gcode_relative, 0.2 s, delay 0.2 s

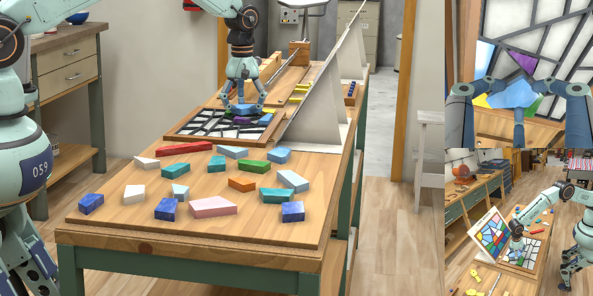R 454 449 49, 2 0 -100, -98 22 -2, 46, tips 0 -31 136, 26 16 134, -27 16 134. Base. Camera 855 -1368 519, -23 93 -30, 97 25 0

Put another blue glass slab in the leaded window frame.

G91 G1 X0.0 Y0.0 Z-4.2 A0.0 B0.0 C0.0 S31.2
